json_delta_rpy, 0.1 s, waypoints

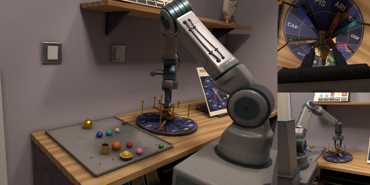R 516 -255 116, -4 -1 -100, 39 -92 0, 47. Base. Camera -127 722 423, 64 -74 -22, -75 -66 6

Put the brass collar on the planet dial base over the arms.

{"arm": {"position": {"x": -0.5, "y": 1.2, "z": 29.0}, "rotation": {"roll": 0.3, "pitch": 0.1, "yaw": 0.8}}}
